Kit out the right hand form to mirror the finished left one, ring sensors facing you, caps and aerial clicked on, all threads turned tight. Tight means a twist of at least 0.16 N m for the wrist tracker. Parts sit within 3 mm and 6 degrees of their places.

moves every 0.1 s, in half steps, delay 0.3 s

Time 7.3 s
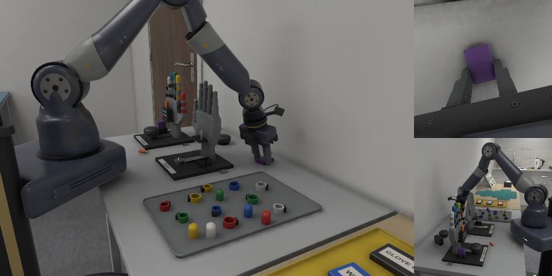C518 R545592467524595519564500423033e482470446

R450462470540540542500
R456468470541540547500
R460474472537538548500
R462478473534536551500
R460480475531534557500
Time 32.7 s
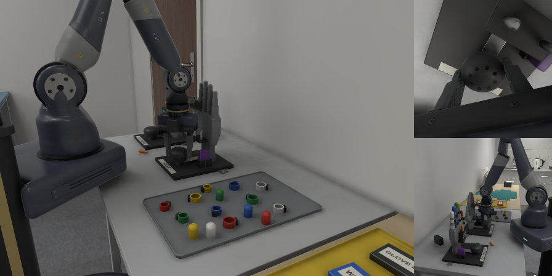C518 R479585459500600499596500471057e453447449

R499502499499612499500
R500502500499612499500
R500502500499610499500
R500502500499610499500
R500502500499612499500
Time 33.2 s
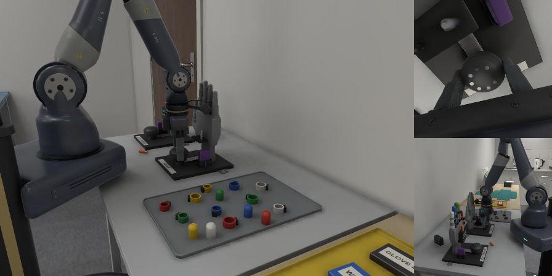C518 R479585459500600500513500401057e453447448

R500502500499612499500
R500502500499608499500
R500502500500610500500
R500502500500610500500
R500502500500586500500
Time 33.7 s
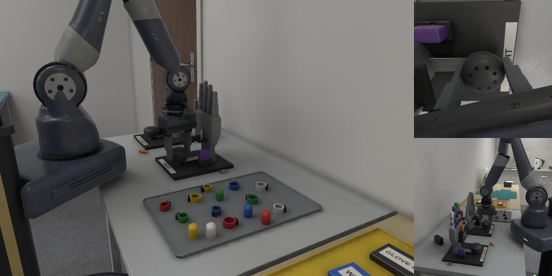C518 R479585459500600499421500439057e453447449

R500502500500542500500
hold
hold
R500502500500498500510
hold
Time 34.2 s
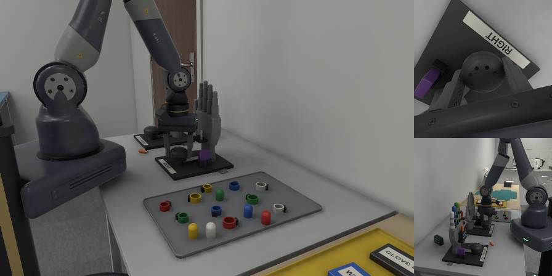C518 R479585459500600499401500513057e453447449

hold
hold
R500498500500492500500
R500498500500454500500
R500498500500412500500
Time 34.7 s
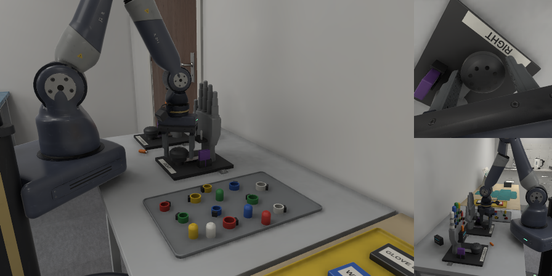C518 R479585459500600499401500515067e453447449

R499500499500392500500
R499500499500388500500
R497500500499390501500
R497498500499390501500
R500500500500390503500
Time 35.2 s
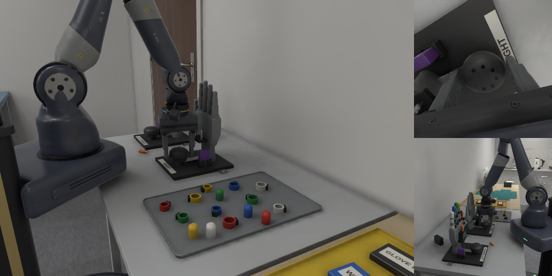C518 R479585459500600499408500461067e453447449

R500500500501390501500
R500500500500388500500
R499498499500388500500
R500500497499390501500
R500500497499388501500
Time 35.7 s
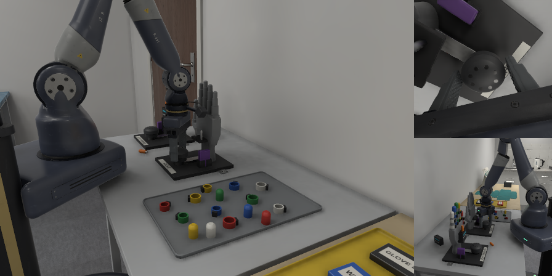C518 R479585459500600499487499401067e453447449

R500500500500388500500
R500498500500390500500
R500500497499390501500
R501500499499390501500
R500500500500388503500
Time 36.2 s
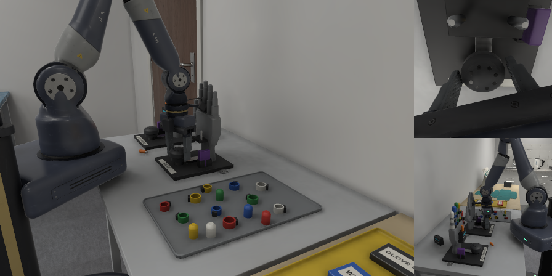C518 R479585459501600499579499439067e453447449

R500498500501388501500
R500500500500388500500
R500500500500390500500
R500500500499388501500
R500500500500388500500
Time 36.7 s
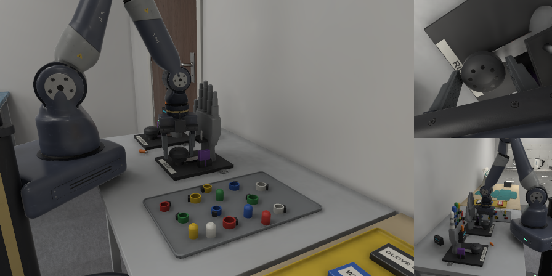C518 R479585458500600499593500537067e453447448

R500500500500388500500
R500498500500396500486
R500498500500434500500
R499500499500478500500
hold
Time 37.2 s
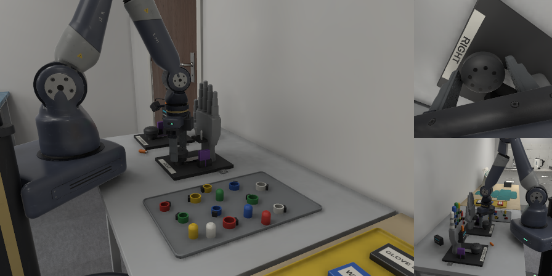C518 R479585459500600499526501597067e453447449

R499500499500508500500
R499502499500546500500
R499502499500588500500
R499502499500608500500
R499502499500612500500
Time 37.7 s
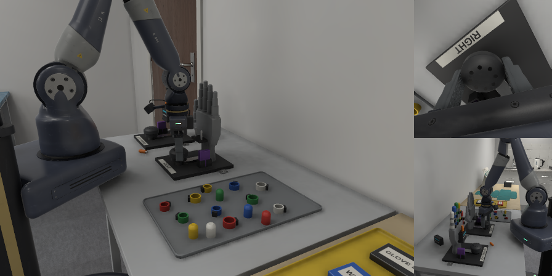C518 R479585459501600499488501599057e453447449

R499502499501612499500
R499502499501614499500
R499502499500612497500
R499502499500614497500
R499502499500612497500
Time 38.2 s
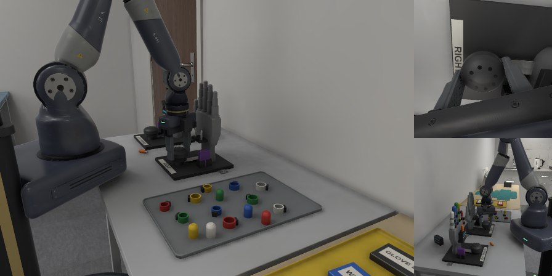C518 R479585459500600499573501568057e453447449

R499502499500612497500
R499502499500612497500
R499502499500612497500
R499502499500612497500
R500502500500610497500
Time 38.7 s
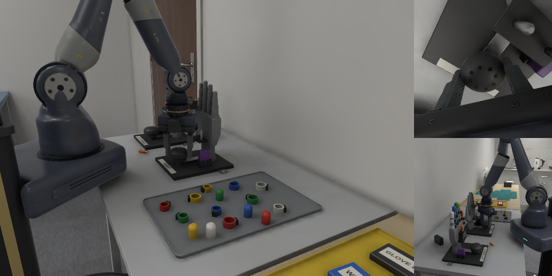C518 R479585458500600499596500472057e453447449

R500502500499614499500
R500502500499614499500
R500502500499612499500
R500502500499612499500
R500502500499612499500
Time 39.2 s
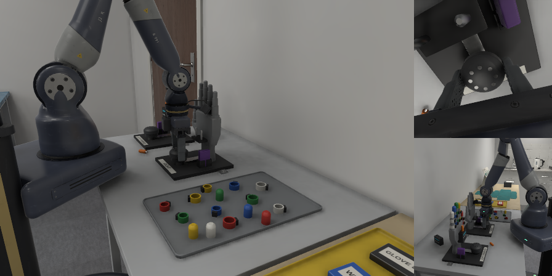C518 R479585459500600500535500406057e453447448

R500502500499612499500
R500502500499612499500
R500502500500614500500
R500502500500614500500
R500502500500606500500
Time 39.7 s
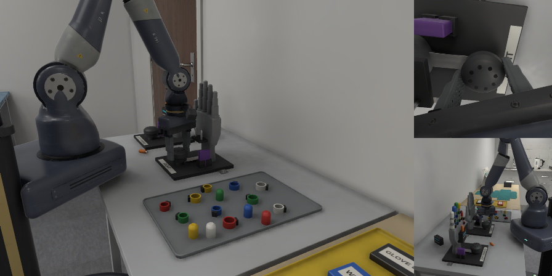C518 R479585459500600500436500423057e453447449

R500502500500564500500
R500502500500526500500
hold
hold
R500502500500500500510
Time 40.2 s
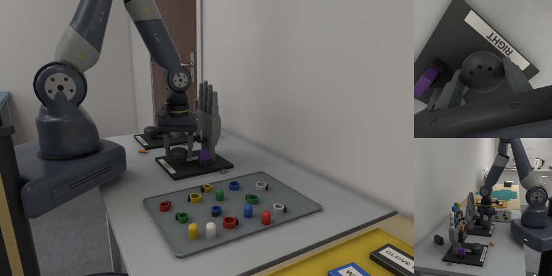C518 R479585459500600499400500510057e453447449

hold
hold
hold
R500500500500492500500
R500500500500452500500
